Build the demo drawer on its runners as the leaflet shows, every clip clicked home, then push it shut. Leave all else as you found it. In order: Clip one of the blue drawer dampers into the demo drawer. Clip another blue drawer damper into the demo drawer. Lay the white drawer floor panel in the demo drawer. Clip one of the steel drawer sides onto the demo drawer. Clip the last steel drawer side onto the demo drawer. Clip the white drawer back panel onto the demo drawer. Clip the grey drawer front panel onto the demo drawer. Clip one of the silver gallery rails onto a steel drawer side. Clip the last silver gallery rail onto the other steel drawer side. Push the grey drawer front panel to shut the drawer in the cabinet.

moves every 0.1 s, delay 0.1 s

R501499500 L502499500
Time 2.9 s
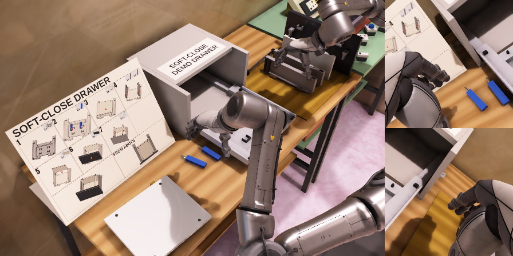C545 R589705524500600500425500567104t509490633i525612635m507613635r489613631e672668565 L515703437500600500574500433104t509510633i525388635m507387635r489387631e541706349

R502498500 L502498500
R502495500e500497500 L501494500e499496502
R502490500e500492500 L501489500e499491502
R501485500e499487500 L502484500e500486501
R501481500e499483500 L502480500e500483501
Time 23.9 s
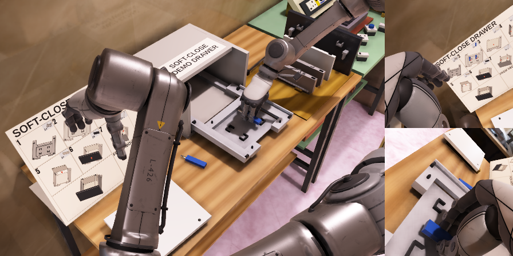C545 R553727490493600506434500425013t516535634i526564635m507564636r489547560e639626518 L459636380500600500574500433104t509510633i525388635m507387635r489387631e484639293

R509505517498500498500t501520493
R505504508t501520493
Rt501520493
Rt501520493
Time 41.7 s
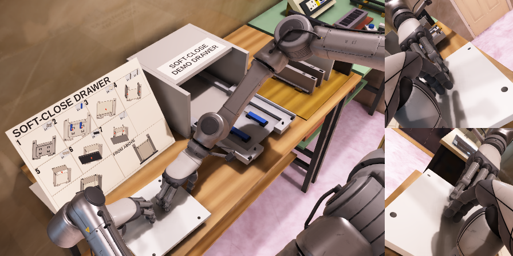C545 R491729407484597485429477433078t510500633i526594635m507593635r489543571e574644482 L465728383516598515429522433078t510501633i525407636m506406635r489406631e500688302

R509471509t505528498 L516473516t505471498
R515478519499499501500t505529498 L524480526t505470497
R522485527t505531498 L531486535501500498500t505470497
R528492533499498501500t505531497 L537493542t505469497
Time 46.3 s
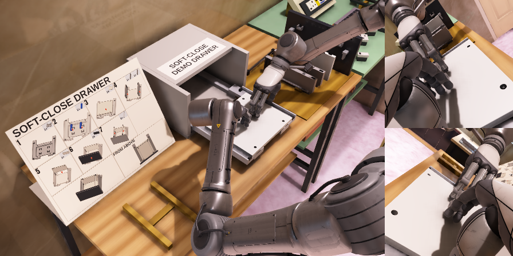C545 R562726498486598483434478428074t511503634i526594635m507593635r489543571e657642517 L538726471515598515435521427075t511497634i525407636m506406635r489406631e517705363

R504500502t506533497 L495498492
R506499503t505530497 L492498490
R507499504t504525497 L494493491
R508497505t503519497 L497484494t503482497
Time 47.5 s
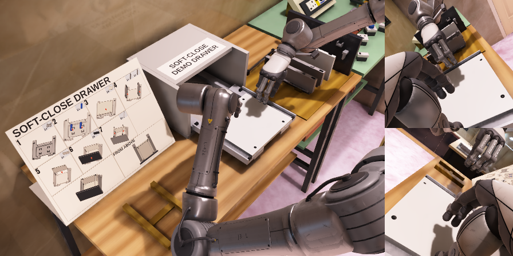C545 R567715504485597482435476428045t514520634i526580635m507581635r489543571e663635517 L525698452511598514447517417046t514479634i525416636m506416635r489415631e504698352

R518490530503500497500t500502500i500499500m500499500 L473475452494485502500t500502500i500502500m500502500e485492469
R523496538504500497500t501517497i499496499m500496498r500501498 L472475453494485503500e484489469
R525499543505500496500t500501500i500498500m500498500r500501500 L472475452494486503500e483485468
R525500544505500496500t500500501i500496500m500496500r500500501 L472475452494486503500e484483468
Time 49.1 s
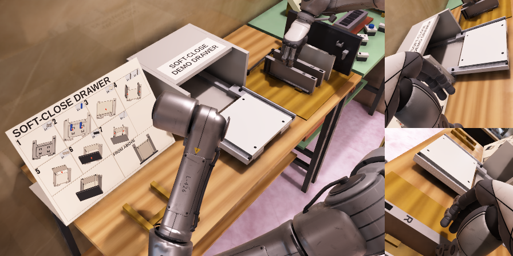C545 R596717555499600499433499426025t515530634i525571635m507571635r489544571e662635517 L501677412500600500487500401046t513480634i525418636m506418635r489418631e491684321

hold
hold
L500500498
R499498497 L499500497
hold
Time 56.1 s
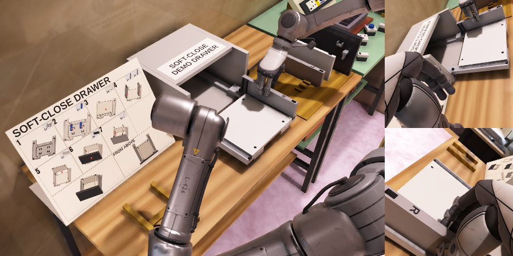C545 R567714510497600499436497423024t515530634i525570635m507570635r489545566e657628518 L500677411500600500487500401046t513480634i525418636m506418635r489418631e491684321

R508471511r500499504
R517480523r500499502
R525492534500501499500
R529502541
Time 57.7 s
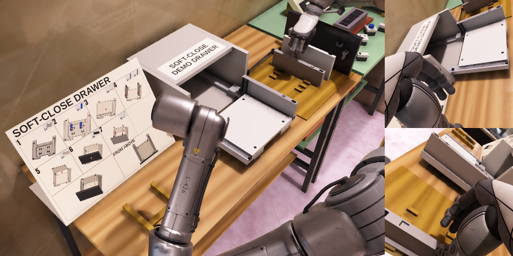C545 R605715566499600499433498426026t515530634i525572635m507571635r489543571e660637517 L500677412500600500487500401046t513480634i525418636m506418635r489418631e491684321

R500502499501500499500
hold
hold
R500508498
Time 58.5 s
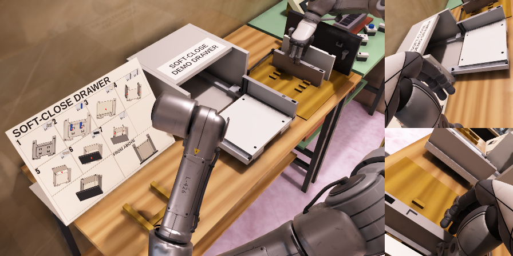C545 R605724566500600500433499426020t516533634i525569635m507568635r489543571e657643517 L500677412500600500487500401046t513480634i525418636m506418635r489418631e491684321

Rt501504500i500496500m500495500
Rt501504500i500496500m500498500
Rt500499500i500496500m500501500
Rt500502499i501500500m500498499
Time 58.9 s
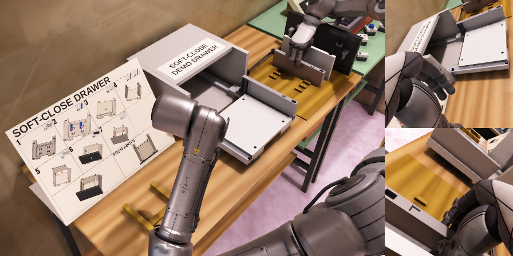C545 R606726566500600500433500426014t516535635i525565636m507565636r489543571e656645517 L500677411500600500487500401046t513480634i525418636m506418635r489418631e491684321

Rt501511497i500497499m499493498r500500499
Rt502520493i499493497m499490496r500500497
Rt503524491i498490496m499488495r500500497
Rt502523491r500500497
Rt502522492r500500497
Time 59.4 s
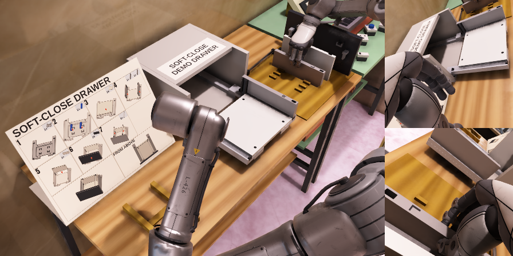C545 R606726566500600500433500426011t516537634i526564635m507564636r489543568e656645517 L500677412500600500487500401046t513480634i525418636m506418635r489418631e491684321

Rt502522492r500500497
R500497498t502522492r500501497
Rt502522492r500501497
Rt502522492r500501497
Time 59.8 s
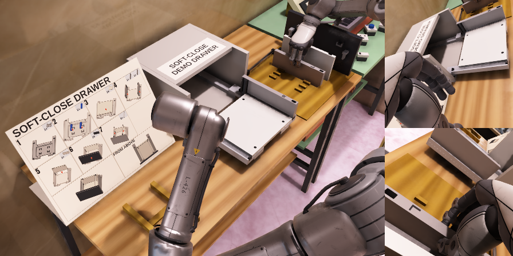C545 R606726566500600500433500426011t516537634i526564635m507564636r489544564e656645517 L500677412500600500487500401046t513480634i525418636m506418635r489418631e491684321

Rt502522492
Rt502522492r500501498
R500493498t502522492
R500486498t502522492r500502499
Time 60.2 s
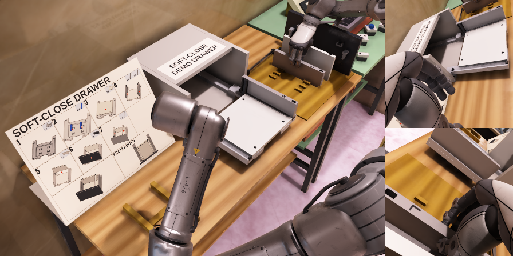C545 R606726566500600500433500426011t516537634i526564635m507564636r489545561e656645517 L500677412500600500487500401046t513480634i525418636m506418635r489418631e491684321

R501474498t502522492
R501462497t502522492
R500452496t502522492
R498447494t502522492
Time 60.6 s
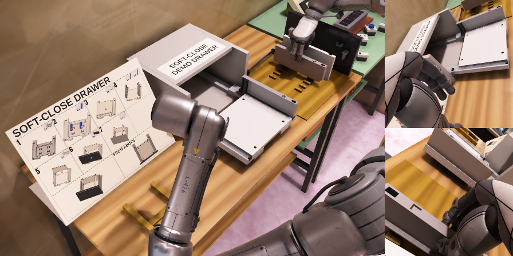C545 R606715566500600500433500426011t516537634i525564635m507564636r489547560e661635517 L500677412500600500487500401046t513480634i525418636m506418635r489418631e491684321

R494447487t502522492
R488452476t501522492
R482464464t501522492m500488494
R478477455t501522492
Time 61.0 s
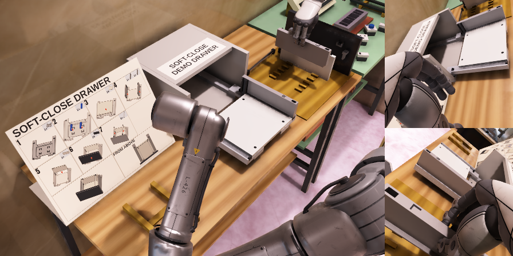C545 R603697561500600501433500426011t516537634i525564635m507564636r489547560e667625516 L500677412500600500487500401046t513480634i525418636m506418635r489418631e491684321

R476488451499499500500t501522492e508484497
R474495449t501522492e506489497
R473497448t501522492e501492499
R473498448t501522492e498495500
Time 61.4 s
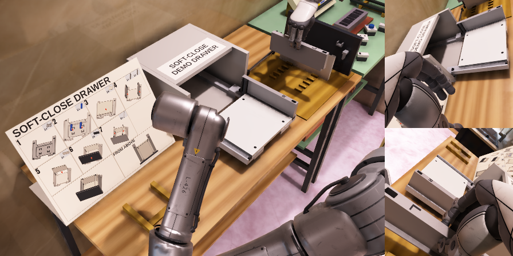C545 R594691543500600501433501426011t516537634i526564635m508564636r489547560e672617514 L500677411500600500487500401046t513480634i525418636m506418635r489418631e491684321

R472497448t501522492e494495501
R471498449499499501500t501522492
R469497450t501522492
R467498452t501522492
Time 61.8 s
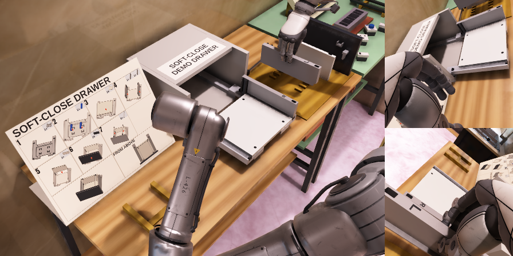C545 R583691522500600500434501425011t516537634i526564635m508564636r489547560e672614514 L500677411500600500487500401046t513480634i525418636m506418635r489418631e491684321

R465498453t501522492m498488494
R464497454500499500500t501522492
R463497455t501522492
R461496457t501522492e462499504
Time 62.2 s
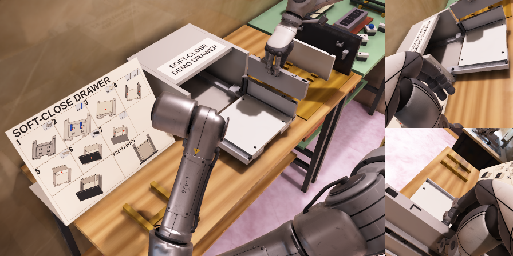C545 R569691504501600500434501425011t516537634i525564635m507564635r489547560e663614516 L500677412500600500487500401046t513480634i525418636m506418635r489418631e491684321

R460497458t501522492e457498502
R459497460499499501500t501522492e453497500
R459497461t501522492e452499498
R459497462t501522492e452501496
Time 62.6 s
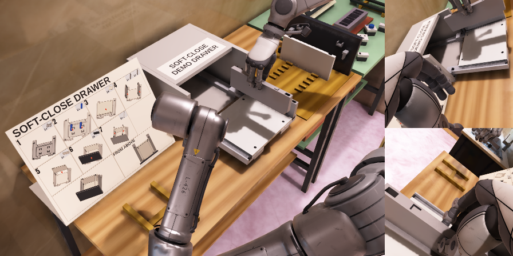C545 R552690487501600500435500424011t516537634i525564635m506564635r489547560e646612517 L500677411500600500487500401046t513480634i525418636m506418635r489418631e491684321

R459500462t501522492
R459504463t501522492
R465513468t501522492
R473525475t501522492
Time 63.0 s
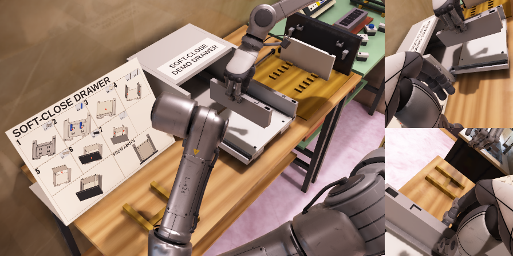C545 R535691472501600500435500424011t516537634i525564635m506564635r489547560e626612514 L500677411500600500487500401046t513480634i525418636m506418635r489418631e491684321

R483533484t501522492
R491536492t501522492
R497531497t501522492
R501524499t501522492
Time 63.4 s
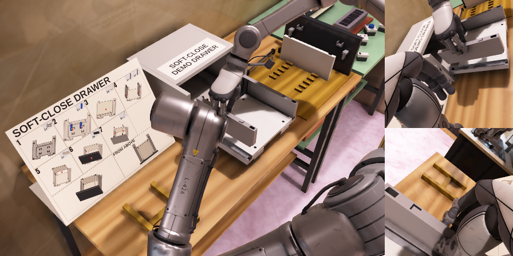C545 R526703464501600500435500424011t516537634i525564635m506564635r489547560e614620512 L500677411500600500487500401046t513480634i525418636m506418635r489418631e491684321

R502515500t501522492
Rt501522492
Rt501522492
Rt501522492
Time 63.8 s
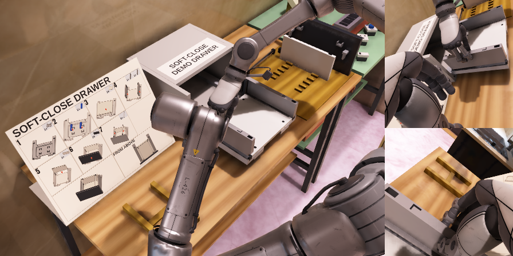C545 R526711464500600499435500424011t516537634i525564635m506564635r489547560e613625511 L500677411500600500487500401046t513480634i525418636m506418635r489418631e491684321

Rt501522492
Rt501522492
Rt500522492
R502499501t500522492
Rt500522492
Rt500522492
Rt500522492
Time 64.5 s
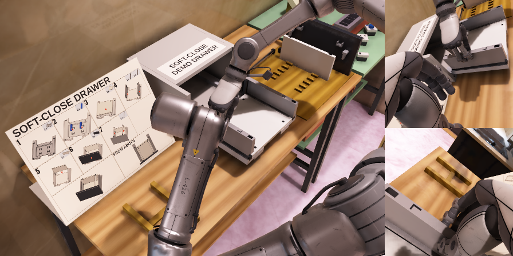C545 R526711465500600500435500424011t516537634i525564635m506564635r489547560e614625512 L500677411500600500487500401046t513480634i525418636m506418635r489418631e491684321

Rt500522492
Rt500522492
R501500500501500501500t500522492
R501503500t500522492
R501504500501500501500t500522492i498490497
R501504500500500501500t500522492
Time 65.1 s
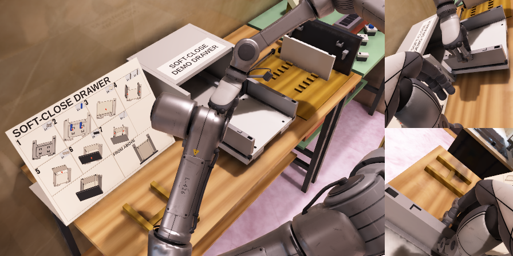C545 R526712465499600500435500424011t516537634i525564635m506564635r489547560e613626512 L500677411500600500487500401046t513480634i525418636m506418635r489418631e491684321

R502504500t500522492
R502504500t500521492
R502504500t500521492
R501504500t500522492
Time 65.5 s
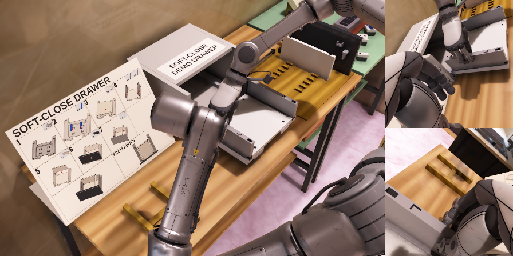C545 R526714465499600500435499424011t516537634i525564635m506564635r489547560e614628512 L500677411500600500487500401046t513480634i525418636m506418635r489418631e491684321

R501504499t500522492
R501504499t500521492
R502505500t499522492
R502507500t499522492
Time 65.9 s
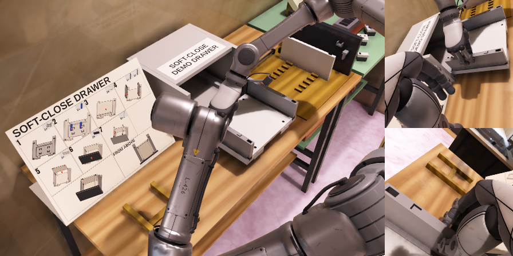C545 R526716465498600500435499424010t516537634i525564635m506563635r489547560e613629512 L500677411500600500487500401046t513480634i525418636m506418635r489418631e491684321

Rt499522492
Rt499522492
R501499500t499522492
Rt499521492
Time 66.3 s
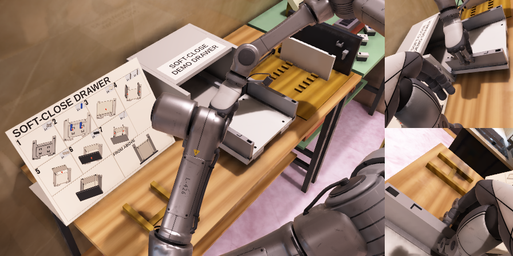C545 R526716465498600500435499424010t516537634i525564635m506563635r489547560e613629512 L500677411500600500487501401046t513480634i525418636m506418635r489418631e491684321

Rt499521492
Rt499522492
Rt499522492
Rt499521492
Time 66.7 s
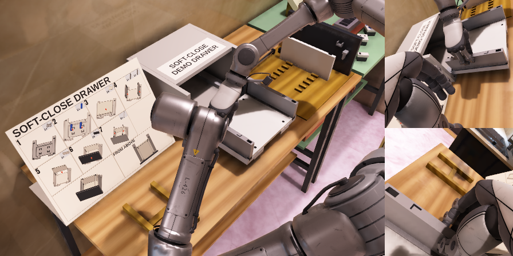C545 R526716465498600500435499424010t516537634i525564635m506563635r489547560e613629512 L500677411500600500487500401046t513480634i525418636m506418635r489418631e491684321

Rt499514496i499493498m500492497
Rt500503499i500498499m500498499
R502499500t500499500i500501500m500501500
hold
Ri500501500m500501500
Rt500499500i500501500
Rt499496500i500503500m500503500
Rt499495500i500505500m500506500r500498504
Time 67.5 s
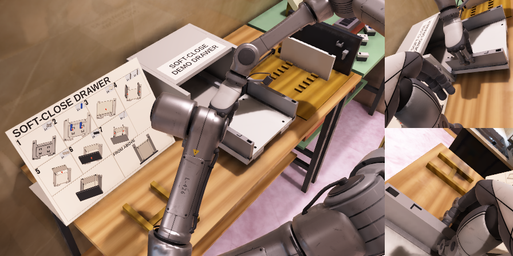C545 R526716465498600500435499424015t516535634i525567635m507566636r489547560e614629512 L500677411500600500487500401046t513480634i525418636m506418635r489418631e491684321

R501496499t500498500i500502500m500503500r500498505
R501488499t500499500i500501500m500502500r500499506
R503478501500498500500r500499506
R508470506500494500500r500499505
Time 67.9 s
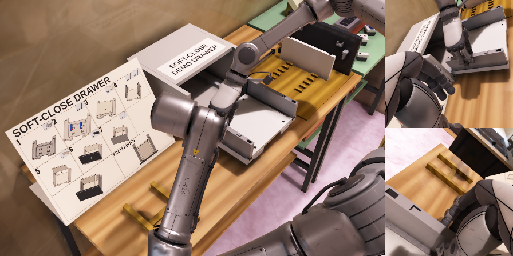C545 R526714465498600500435499424023t515531634i525570635m507570636r489545565e614627512 L500677411500600500487500401046t513480634i525418636m506418635r489418631e491684321

R516469513500487500500r500499503
R529479524500478500500r500499502
R539491533500470500500
R544498538500465499500
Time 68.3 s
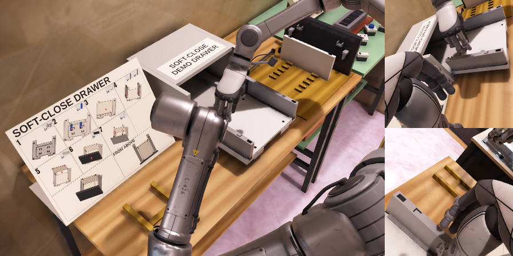C545 R534703472498600501454500411023t515531634i525570635m507571636r489543571e623625515 L500677411500600501487501401046t513480634i525418636m506418635r489418631e491684321

R544500538500464499500
R544500538500464499500
R544500538500464499500
R544500539501463498500
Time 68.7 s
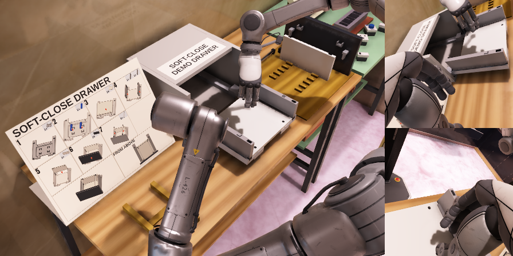C545 R549703485497600499496499400023t515531634i525570635m507571636r489543571e628626516 L500677411500600500487500401046t513480634i525418636m506418635r489418631e491684321

R544501540501463498500
R542500541501463498500
R541500542501464499500e501493500
R539500543501464499500e501491500
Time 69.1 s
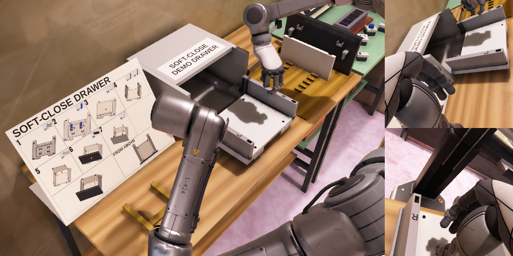C545 R569703504498600499552500414023t515531634i525570635m507571636r489543571e632624517 L500677411500600500487500401046t513480634i525418636m506418635r489418631e491684321

R538500544501463498500e501489499
R537500545501463498500
R536500546501464499500
R534499548502464499500
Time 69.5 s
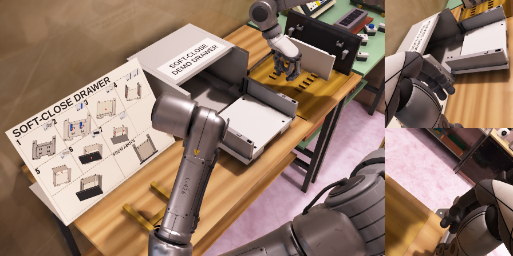C545 R582703520499600498583500445023t515531634i525570635m507571636r489543571e634621517 L500677411500600500487500401046t513480634i525418636m506418635r489418631e491684321

R534500548502464499500
R532499549502464499500
R531500550501464499500
R530500550501464500500e519489500
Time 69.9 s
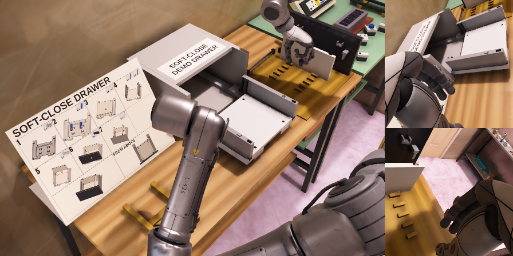C545 R595703540499600498600501492023t515531634i525570635m507571636r489543571e641616517 L500677411500600500487500401046t513480634i525418636m506418635r489418631e491684321

R529499550502464500500e523488499
R529499550502464500500e524491499
R529500549502464500500
R528500547502467500500
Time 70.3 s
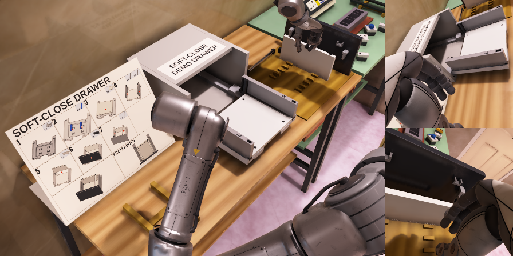C545 R608704563500600498589501546023t515531634i525570635m507571636r489543571e654611516 L500677411500600500487500401046t513480634i525418636m506418635r489418631e491684320

R524501540502472500500
R515506526501481500500
R507509512501490500500
R502507503
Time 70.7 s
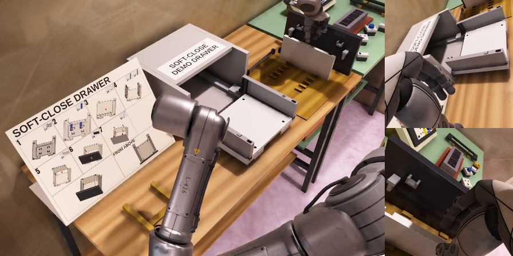C545 R616706577500600499569501573023t515531634i525570635m507571636r489543571e661612516 L501677411500600500487500401046t513480634i525418636m506418635r489418631e491684321

hold
hold
R501498499
R501500499
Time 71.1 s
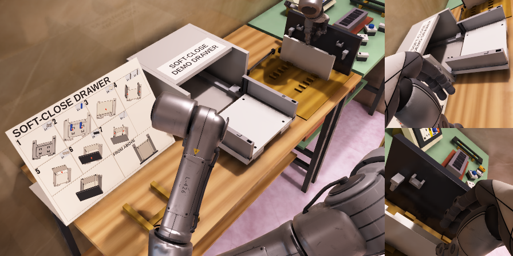C545 R616707577500600499567500574023t515531634i525570635m507571636r489543571e661612516 L500677412500600500487500401046t513480634i525418636m506418635r489418631e491684321

R500505498
R499510497
R499514497
R499516498t500502500i500498500m500497500
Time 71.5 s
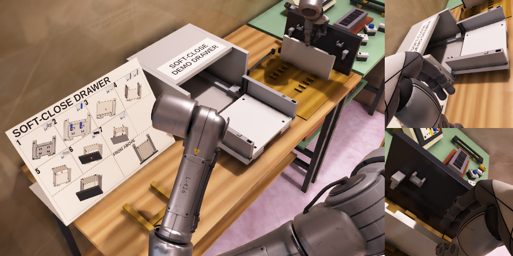C545 R616709577500600500567500574023t515531634i525570635m507571636r489543571e661613516 L500677411500600500487500401046t513480634i525418636m506418635r489418631e491684321

R500515498t501505500i500495500m500494500
R500510499
R501505498t501504500i500495500m500494500
Rt501504500i500495500m500494500
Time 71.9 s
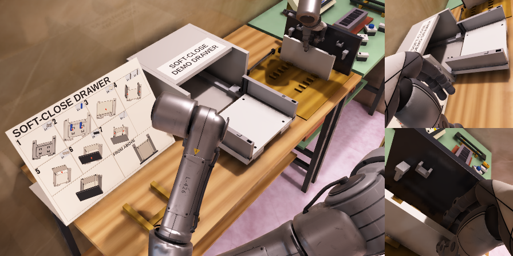C545 R616716577500600500567500574013t516536634i525566635m507565636r489543571e659617517 L500677412500600500487500401046t513480634i525418636m506418635r489418631e491684321

Rt501504500i500495500m500494500
Rt500499500i500495500m500499499
Rt501506498i500498499m500496498
Rt502515495i499495497m500493496r500501497
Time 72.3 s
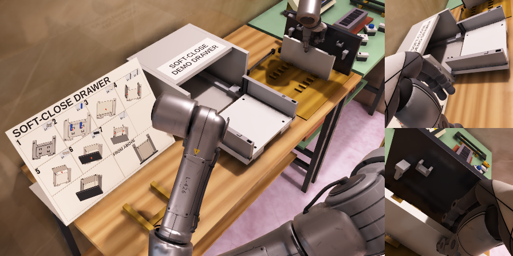C545 R616716577500600500567500574010t516535635i526561636m507562636r489543571e659617517 L500677411500600500487500401046t513480634i525418636m506418635r489418631e491684321

Rt503523492i498492496m499490495r500500497
Rt502522492i498490496m499489495r500500497
Rt502521492r500500497
Rt502521492r500500497
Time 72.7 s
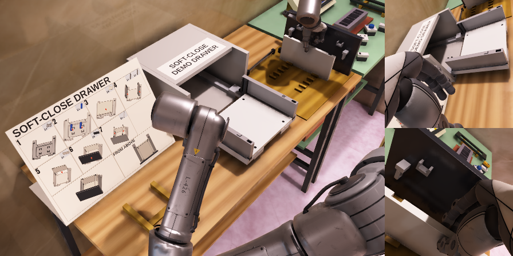C545 R616716577500600500567500574007t517538634i525561635m507561635r489543568e659617517 L500677412500600500487500401046t513480634i525418636m506418635r489418631e491684321

R499497498t502521493r500500497
Rt502521493r500501497
Rt502521492r500501497
R500498498t502521492r500501497
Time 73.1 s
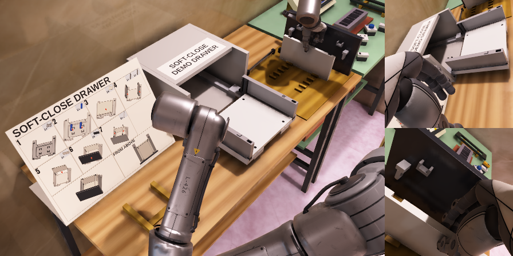C545 R616716577500600500567500574007t517538634i525561635m507561636r489544564e659617517 L500677412500600500487500401046t513480634i525418636m506418635r489418631e491684321

Rt502521492
Rt502521492r500501498
R500492498t502521492r500502499
R500483498t502521492
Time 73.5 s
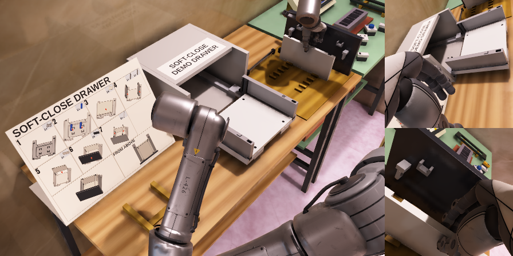C545 R615716577500600500567500574007t517538634i525561635m507561636r489545561e659616517 L500677412500600500487500401046t513480634i525418636m506418635r489418631e491684321

R500469499t502521492
R500457499t502521492
R500447498t502521492
R499442496500501500500t502521492e509475493
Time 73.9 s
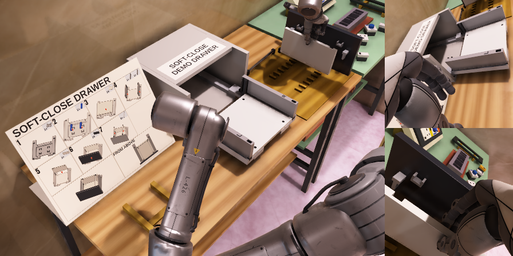C545 R615705577500600500567500574007t517538634i525561635m507561636r489547560e662611516 L500677412500600500487500401046t513480634i525418636m506418635r489418631e491684321

R493444489500504500500t502521492e502476494
R485449479500509500500t502521492e493480496
R476463467500515500500t502521492e480487500
R469479458499520500500t502521492e470492502
